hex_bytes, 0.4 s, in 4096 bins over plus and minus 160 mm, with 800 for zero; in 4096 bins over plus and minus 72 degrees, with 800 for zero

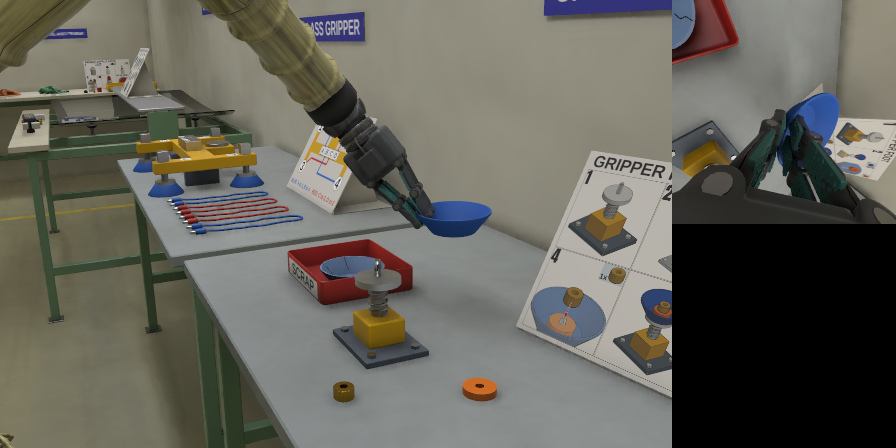R 127 285 1080, 61 78 -14, 76 -62 -20, 9. Camera 458, -1 27 96, 100 3 0

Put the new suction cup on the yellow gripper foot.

40C6415D17FF7EA81AFF5
